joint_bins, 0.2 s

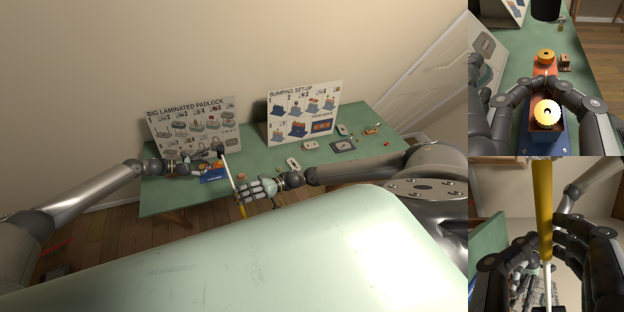R joints 35 67 -98 111 3 51 24, 276 -87 1029, -6 100 7, -10 -7 99, 12, tips 0 -16 145, 23 14 147, 0 13 147, -23 13 146. L joints 47 39 -83 82 -27 36 120, 484 -3 953, -6 -95 -31, -100 8 -3, 0, tips 0 7 144, 23 -78 145, 0 -6 146, -23 -78 145. Torso joints 889. Base. Head -16 58. Camera 120 -20 1600, 50 -15 -85, -28 -96 0

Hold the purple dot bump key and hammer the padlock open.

129 118 126 128 130 119 128 0 128 128 128 128 128 128 128 128 128 128 128 128 128 128 128 129 128 128 128 0 128 128 128 128 128 128 128 128 128 128 128 128 127 128 128 128 128 128
